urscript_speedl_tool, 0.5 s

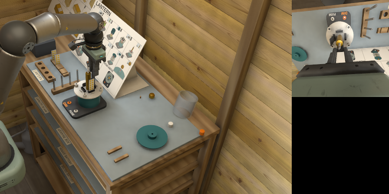R -138 919 1184, 0 100 0, -58 0 81, 23. Camera 1100, 5 66 75, 100 -8 0

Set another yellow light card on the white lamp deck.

speedl(in_tool([0.000, 0.000, 0.007, -0.01, -0.02, 0.00]), a=5)
rq_move(216)
